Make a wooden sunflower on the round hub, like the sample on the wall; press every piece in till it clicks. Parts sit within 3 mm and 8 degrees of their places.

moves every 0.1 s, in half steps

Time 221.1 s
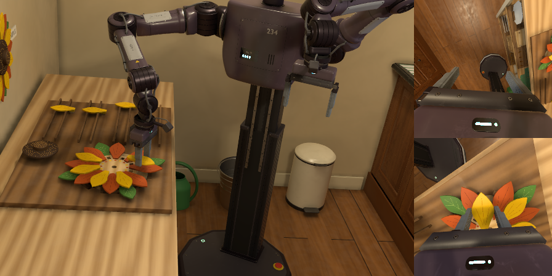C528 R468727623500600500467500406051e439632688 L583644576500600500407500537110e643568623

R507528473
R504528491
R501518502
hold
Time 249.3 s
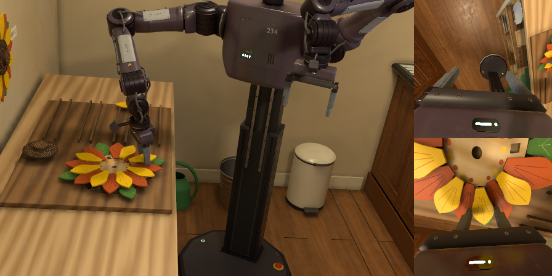C528 R468733641515599509456498590051e437631698 L583644576500600500407500537110e643567622

R501510502
R500506500
hold
hold
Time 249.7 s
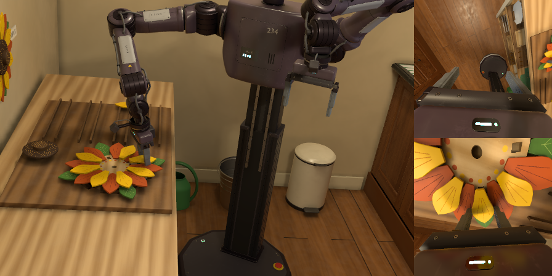C528 R468734641515599509456498590051e437632697 L583644577500600500407500537110e643567622

hold
R501492502508500486500
R501482502513502474500
R501484502508502482500
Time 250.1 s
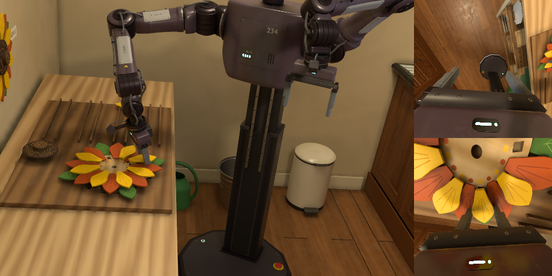C528 R468733641524596514456498590051e438632696 L583644576500600500407500537110e643567622

hold
hold
hold
R503498501
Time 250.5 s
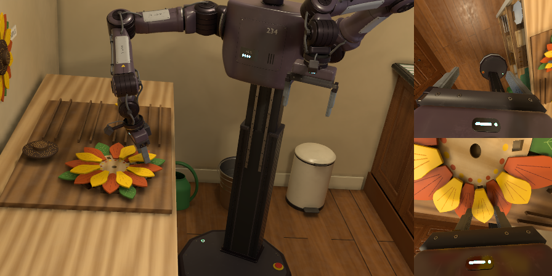C528 R468732641527595515457498590051e438632696 L583644577500600500407500537110e643567622

hold
hold
hold
R501500502
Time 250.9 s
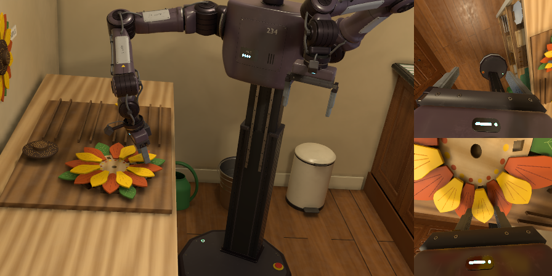C528 R468732641527595515457498590051e438632696 L582644576500600500407500537110e643567622

R498500501
R498504501502500499500
R501508502
R503510501
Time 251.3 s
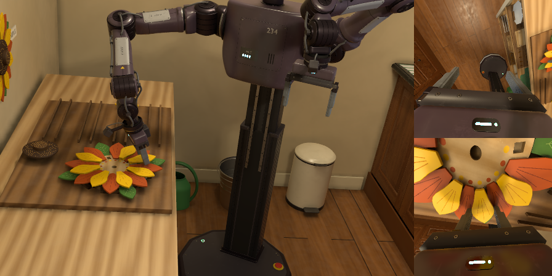C528 R467733641527595516457498590051e438632695 L583644577500600500407500537110e643567622

R501510502
hold
hold
hold
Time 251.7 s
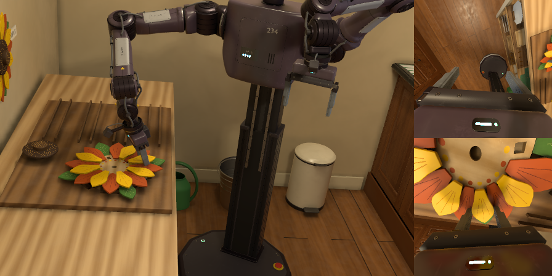C528 R467734641527595515457498590051e438633695 L583644577500600500407500537110e643567622

R500504500
R502504499
hold
R501506502
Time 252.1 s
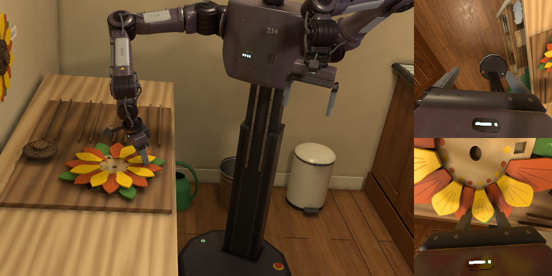C528 R467734641527595515457498590051e438633694 L583644577500600500407500537110e643567622

hold
hold
R501504502501500502510
R501504502500500500508
hold
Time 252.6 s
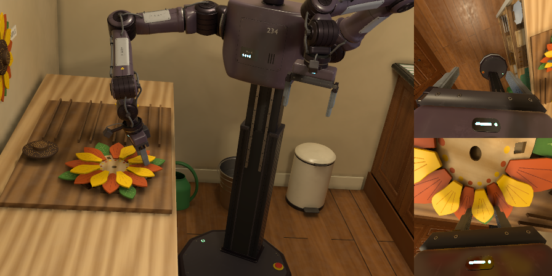C528 R467734641528595515457499590051e438633695 L583644577500600500407500537110e643567622

hold
hold
R503506501501500502500
R502496499
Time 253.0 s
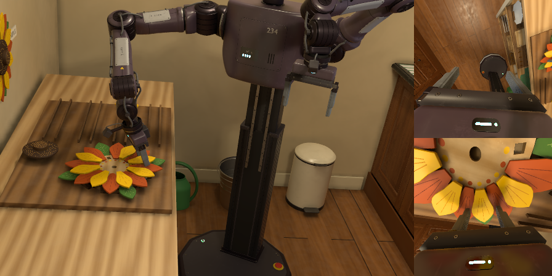C528 R467734641528595515457499590060e438633695 L583644577500600500407500537110e643567622

R500478500
R494468497497500506460
R483472494491500517460
R476484491488500523460
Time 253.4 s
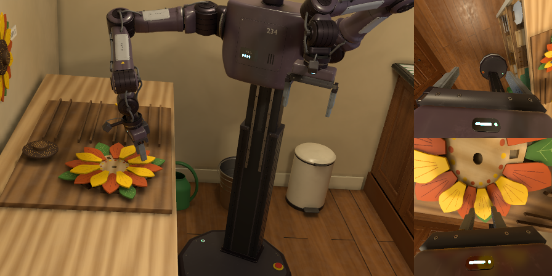C528 R465729639522597512457499590030e437630697 L582644576500600500407500537110e643567622

R472496488487500526470e498488501
R472502488487500526500
R475504489488500523500
R482508492491500517500
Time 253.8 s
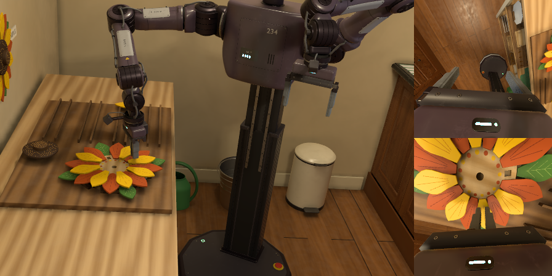C528 R459729636504600502457500590002e437629699 L583644576500600500407500537110e643568623

R491512496
R497516499499500503500
R501520502
R501522502
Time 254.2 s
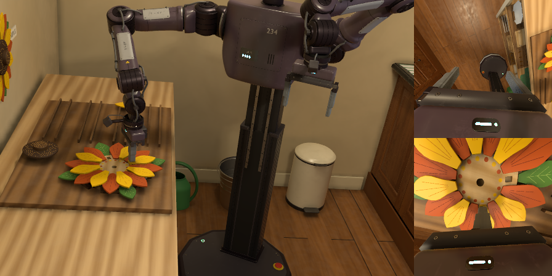C528 R457733636500600500457500590000e437630698 L583644577500600500407500537110e643568623

R501526502
R501532502
hold
hold
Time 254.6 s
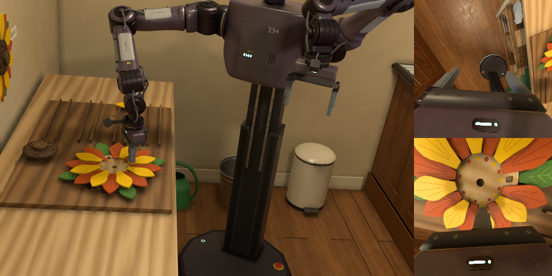C528 R457733636500600500457500590000e437630698 L583644577500600500407500537110e643567622

hold
R502532503
R501512506500500500540
R500478509500500500540
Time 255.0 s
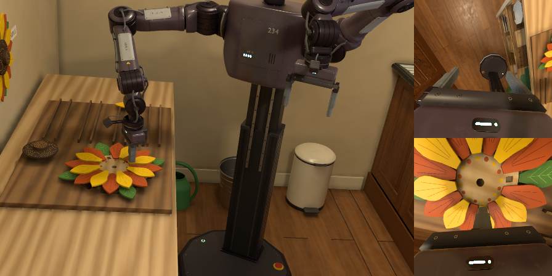C528 R457733636500600500457500590000e437630698 L583644577500600500407500537110e642568622

R496454537500502500540
R488446580498508501540
R487462615498510501540
R484484626499510498500
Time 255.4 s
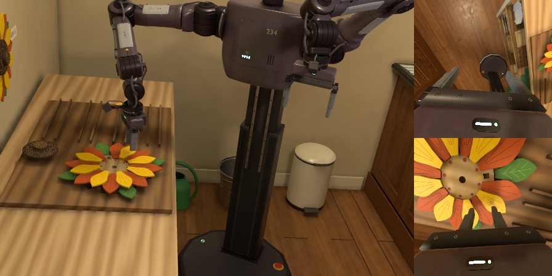C528 R454725650499600500461500592047e436626716 L583644576500600500407500537110e643568623

R482498625501512497500
R478502623502512499500
R479502620500510500500
R481500621500512500500e562480612
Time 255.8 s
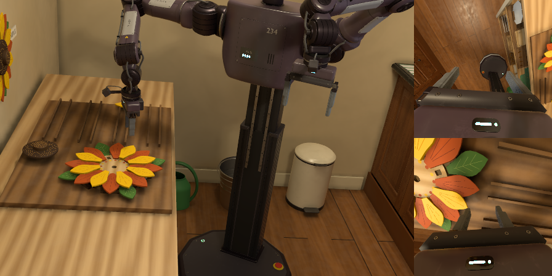C528 R449725678500600500469500595058e445621744 L582644577500600500407500537110e643568622

R483500625500512500500
R483500625500512500500
R483500627500512500500e582470575
R480500622500512500500e579470561
